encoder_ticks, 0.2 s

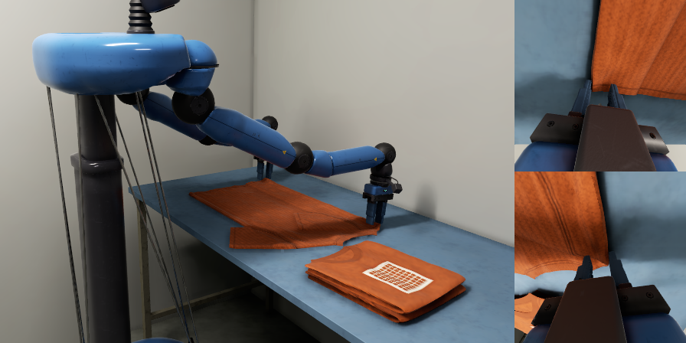R joints 11 55 39 -1 -99 -101, 686 -336 833, -9 0 -100, 100 0 -9, 33. L joints 7 53 43 -1 -101 -98, 687 299 833, -9 0 -100, -100 1 9, 34. Torso joints 584. Base. Camera -573 -1451 1435, 55 79 -26, 82 -57 1
2172,2673,2492,2038,921,900,33,2133,2652,2534,2039,901,933,34,584,0,0,2048

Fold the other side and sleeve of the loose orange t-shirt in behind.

2173,2665,2510,2042,930,900,41,2134,2647,2547,2041,911,933,41,584,0,0,2048
